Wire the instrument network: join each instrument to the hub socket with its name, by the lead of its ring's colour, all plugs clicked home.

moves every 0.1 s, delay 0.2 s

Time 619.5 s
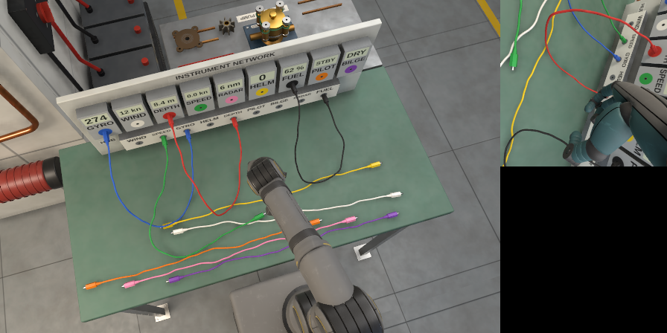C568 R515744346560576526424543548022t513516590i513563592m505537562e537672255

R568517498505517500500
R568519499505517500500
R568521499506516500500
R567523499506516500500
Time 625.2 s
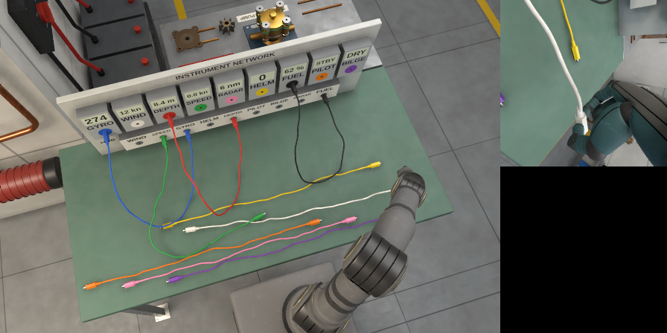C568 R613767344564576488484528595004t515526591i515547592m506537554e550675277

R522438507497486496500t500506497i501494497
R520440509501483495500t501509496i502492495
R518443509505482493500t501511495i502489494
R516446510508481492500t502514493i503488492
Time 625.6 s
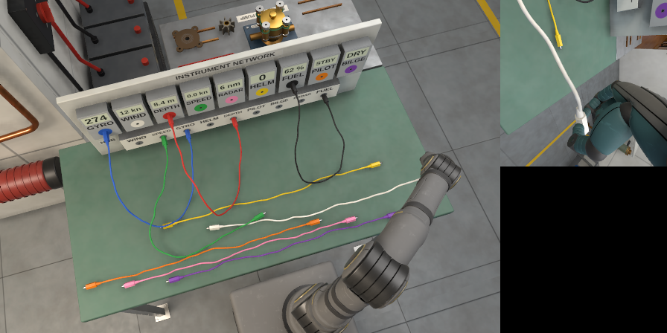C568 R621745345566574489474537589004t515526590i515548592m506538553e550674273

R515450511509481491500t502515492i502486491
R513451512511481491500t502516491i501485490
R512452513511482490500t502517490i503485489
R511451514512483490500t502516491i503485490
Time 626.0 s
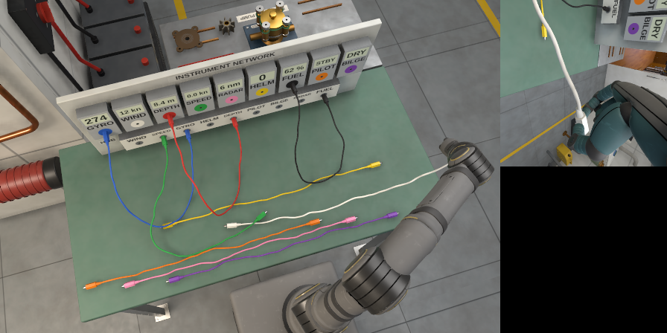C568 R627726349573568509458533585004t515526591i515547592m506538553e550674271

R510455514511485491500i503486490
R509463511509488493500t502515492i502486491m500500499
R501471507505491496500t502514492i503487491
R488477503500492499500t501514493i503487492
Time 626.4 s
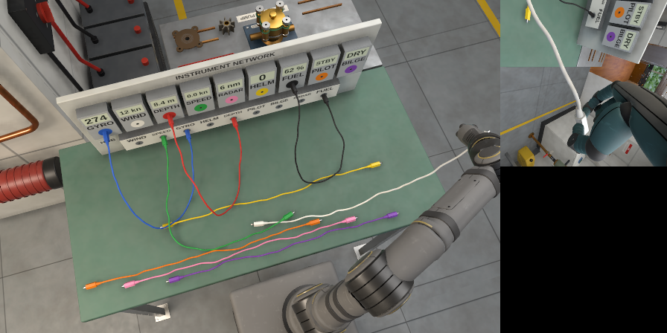C568 R631710354575558532445528579004t515526591i516547592m506538553e551674270

R470479500496492502500t501513493i503488492
R453478498492490504500t500509495i502492495
R441478496489489506500t500506497i501495497
R434481496488488507500i501494497
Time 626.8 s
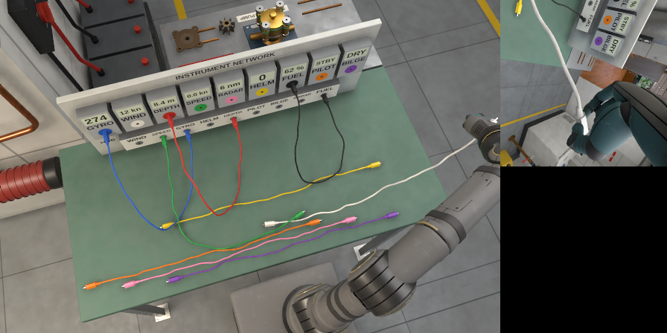C568 R628700356573555541438527573004t516526591i515547592m506538552e551674270

R431485496488488507500t500508496i501492496
R430489496488488507500t501511495i502490494
R429493496488488508500t501513494i502488493
R429497496489488508500t502514493i503487492
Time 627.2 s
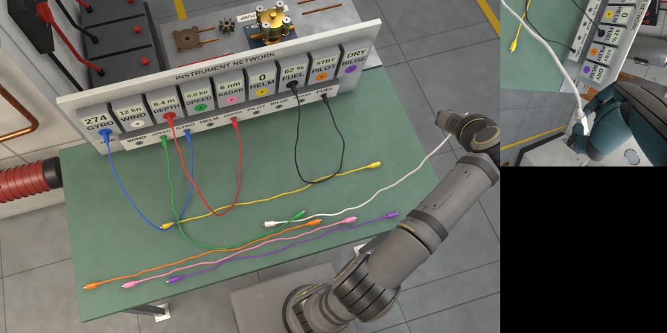C568 R607693355563564543427531561004t515526591i515547592m506538552e544672268

R429500497489488508500t501515492i502486491
R428502498489488508500
R429505498489488508500i503487491
R429508498489487508500t501514493
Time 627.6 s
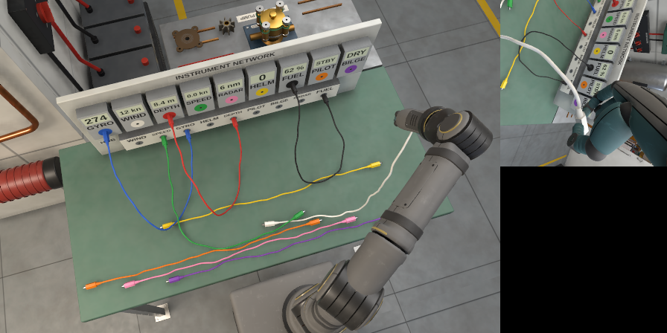C568 R583692354552574542417531546004t515526591i516547592m506538552e537672265

R430510498490487508500
R431512498490487509500t502513493i503488492
R431514499491488509500
R431516499491488509500t501512494i502489493
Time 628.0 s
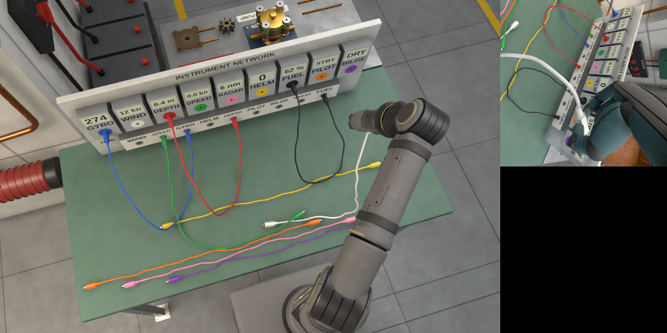C568 R559694353539583539409529530004t515526591i515547592m506538552e533672263

R431518499492488509500t501511495i502490494
R432520499493488509500t501509495i502492495
R433522500494488508500t501508496
R433524500495489508500t502509496i499491495
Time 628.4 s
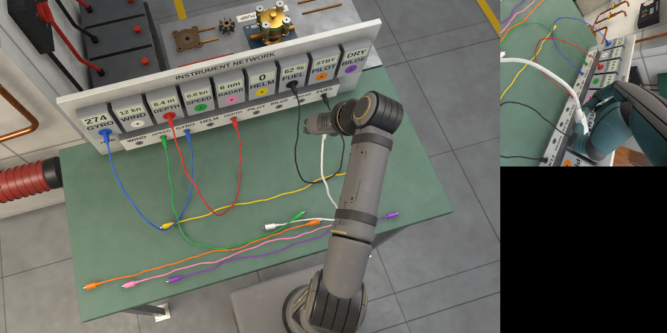C568 R535699352525590535403521514004t515526591i518547592m506538552e532672263

R433526500495489508500t502512495i499489493
R434528500496490507500t502514493i499487491
R435530501497490507500t503515492
R435531501499491506500
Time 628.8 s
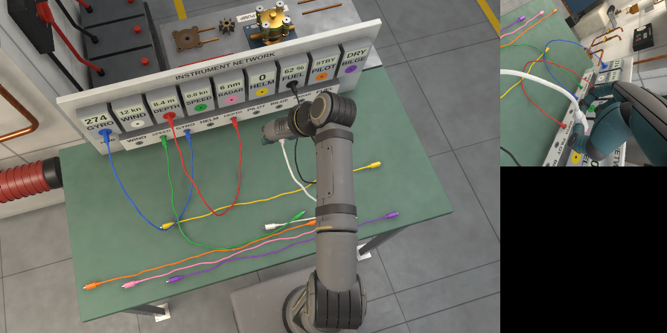C568 R512706352512594531401513500003t515527590i520546592m506538552e532672264

R446527501500493505500t503513493
R467517501500496504500
R486508500500498502500t502512494i502488492
Rt501511495i501490493
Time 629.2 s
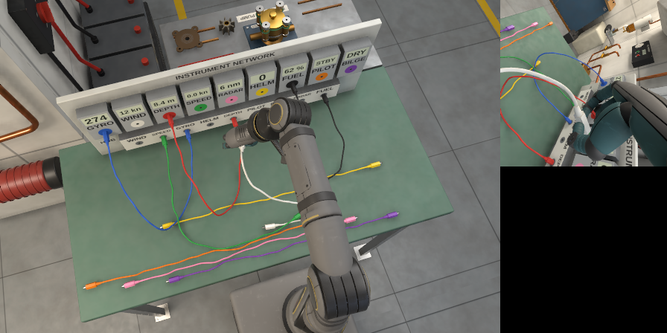C568 R490716352503596529401506489003t516527590i516547592m506538552e534672269

Rt501507498i501493496
Rt500505498i500494496
hold
hold
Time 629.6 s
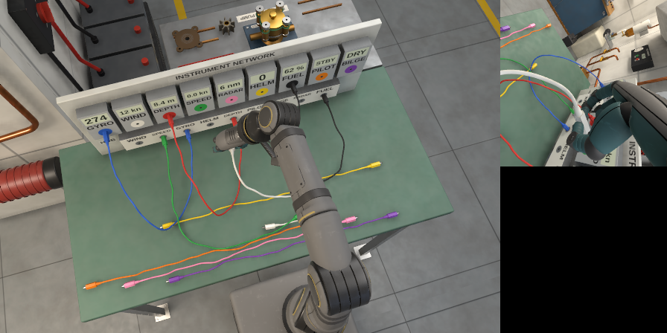C568 R487718352501596529401505487003t516527590i518547592m506538552e534672270

R501501501t500507497
R502501501
Ri501493496
Rt501508497
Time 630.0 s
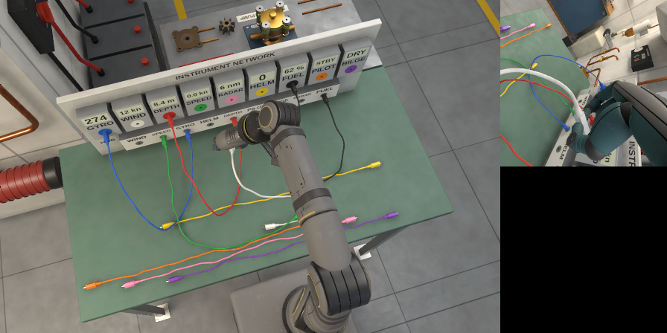C568 R487718352501596529401505487004t516526590i515547591m506538552e534672270

hold
hold
R480512501501498502500
R459524502501496503500
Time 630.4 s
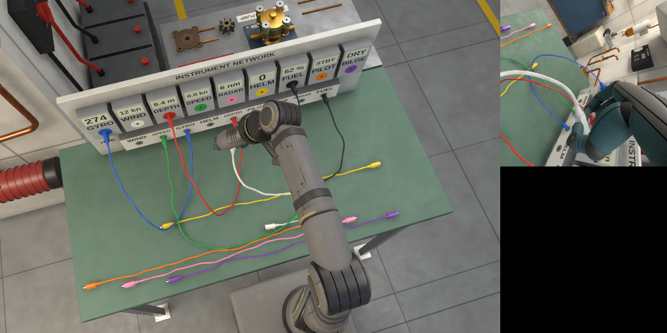C568 R487718352501596529401505487004t516526590i515547591m506538552e534672270

R443534502502494503500
R439538503503493503500i502492495
R439540503505494503500t500510495i502491494
R439542503506494503500t500512494i502489493
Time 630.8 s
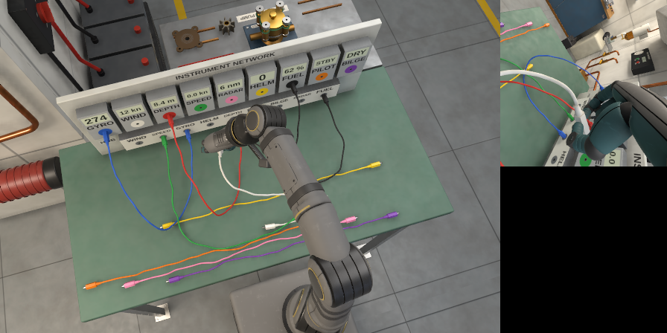C568 R477724353498595530401503484004t516527590i515547591m506538552e535673275

R440544504507495502500t500514493i502487492
R441545504508495501500t501516492i503486490
R442546505508496500500t502517491i503484488
R443548506509497500500i503484489
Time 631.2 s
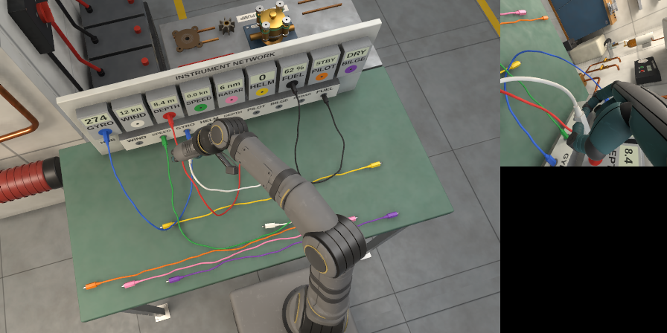C568 R457737354493593535403501477003t516527590i517547591m506538552e534677287

R445550507510497499500t502516492
R446551509511497498500t501516492
R448552511511498497500
R452552513512498497500t500515492i503486490
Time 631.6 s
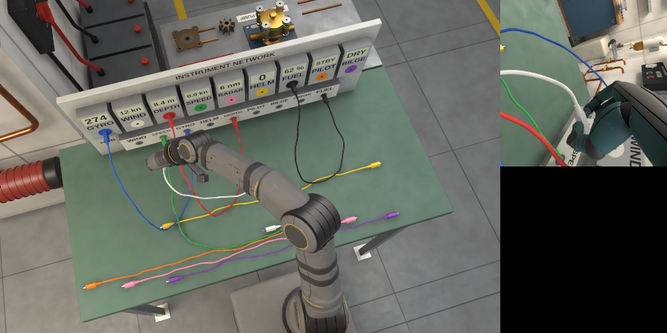C568 R438752357492590543404504474003t516527590i515547591m506538552e524685299

R460547515512499497500t500514493
R469540516512499497500i503486491
R480527516510499497500
R489516514508500497500t501513494
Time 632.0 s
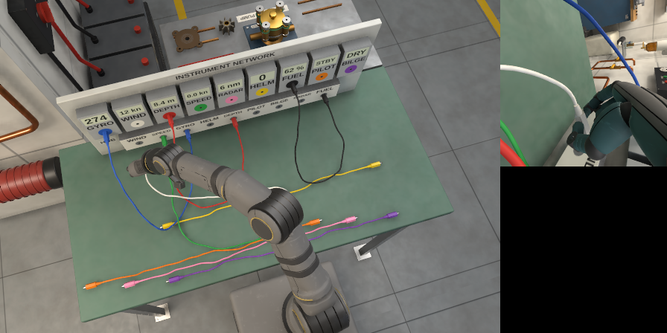C568 R422769361494584554405511472003t516527590i516547592m506538552e509696304

R496507510505500498500
R499503505t500511495i502488492
Rt500506497i502492495
Rt500504498i501494496
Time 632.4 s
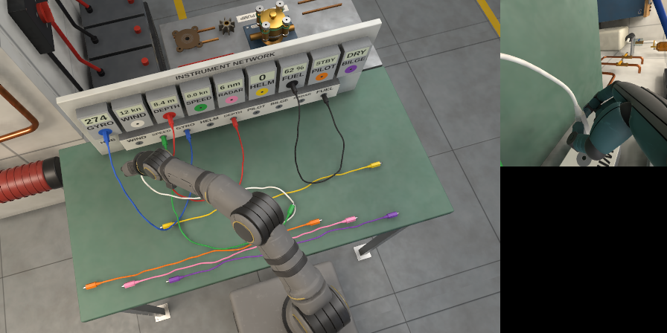C568 R416776366497579562405517473003t516527590i516547592m506538552e501703305

hold
Rt500506498
R501501503499500499500t500507498i500493496
R503501508496499499500t500508497
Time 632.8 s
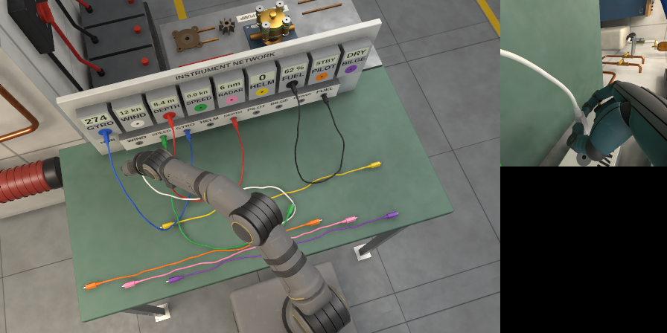C568 R416776367497578562405517473004t516526590i516547591m506538552e501703305

R504500514493498498500i502492496
R504500519492498498500
R503500519492497497500
R502500517493498498500t501508497i500492495
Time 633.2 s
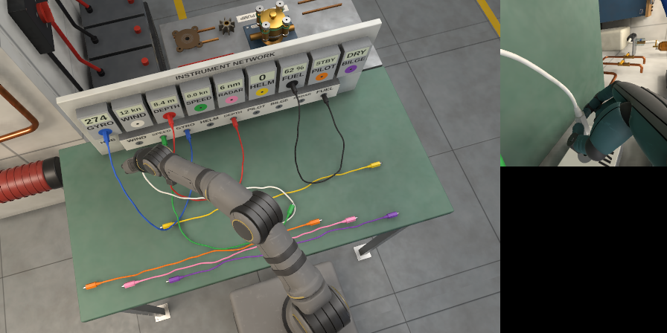C568 R417776369497580559406518472004t515526590i515547592m506538552e501706307

R501500512494498498500t501507497
Ri500493495
Ri501493496
R500501500500500500500
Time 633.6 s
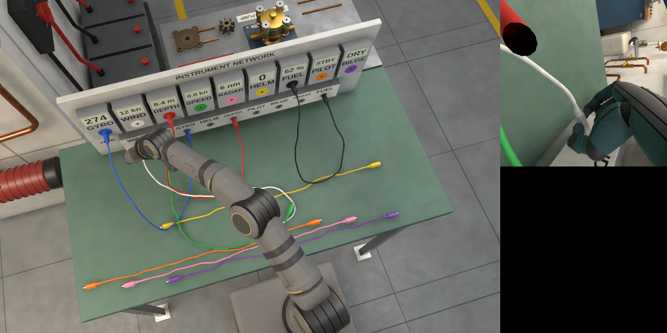C568 R417776374498585552407518468004t515526590i515547592m506538552e500714311

hold
hold
R501501501
R500501503
R500501505
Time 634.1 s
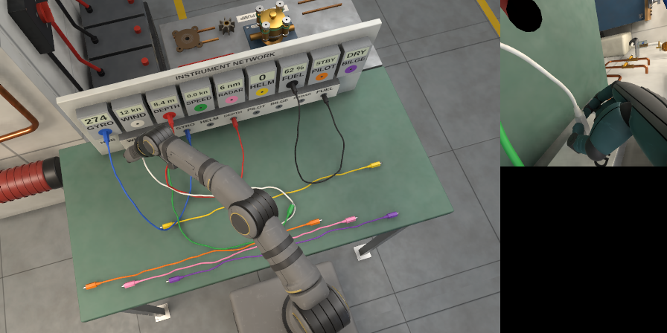C568 R417776375498586551407518467004t515526590i515547592m506538552e499716311

R499501505
R499501505
R500501504
R500501504
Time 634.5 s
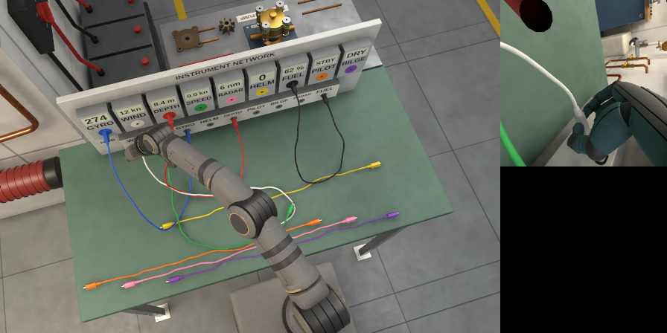C568 R417776376498586551407518467004t515526590i515547592m506538552e499718311

Rt501509496i502491494
Rt500511496i502489493
Rt501512495i503488492
Rt501514493i503486490
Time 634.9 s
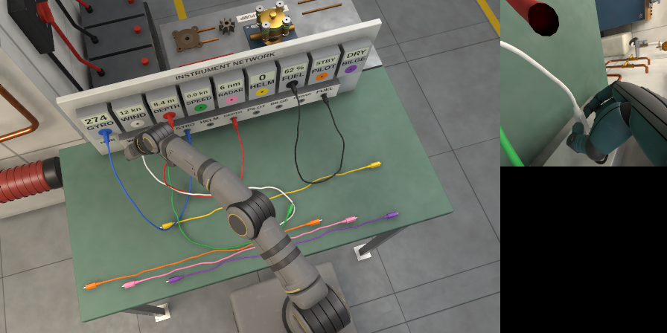C568 R417776376498586551407518467004t516527590i515547591m506538552e498719311

Rt501516492i503484489
R502500504t502522487i505479483
R503499506t502524485i506478481
R502498509t502525485i506477480
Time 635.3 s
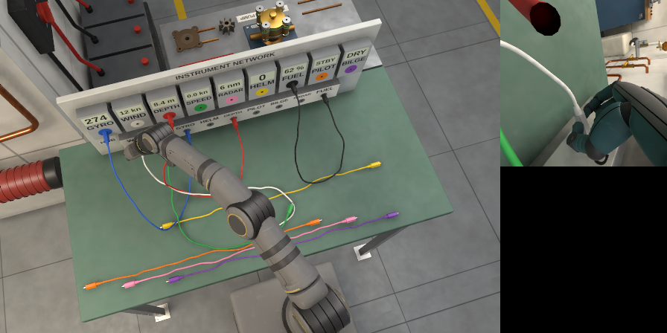C568 R417776376498586551407518467003t516527590i515547591m506538552e498720311

R501497511t502524485
R501497512
R503498512i506475478
R504498513
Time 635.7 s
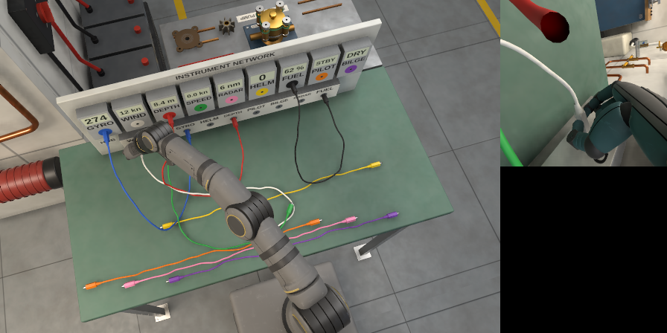C568 R416776377498586551407518467001t517529590i515548592m506538552e497722311

R504499513
R504499512t500523484i506476479
hold
hold
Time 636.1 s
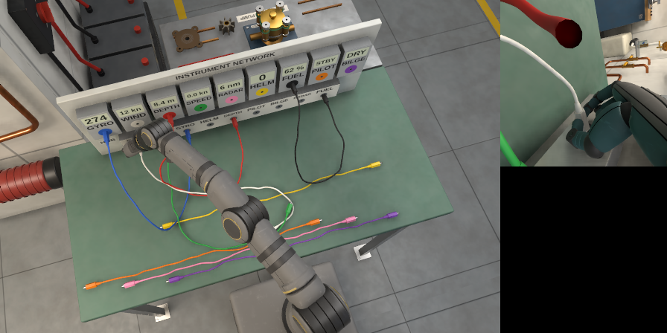C568 R416776379498586551408518466001t519530590i516548592m506538552e495728311

hold
hold
R505499507t499517489i504480485
R506500504t499506497i501492496
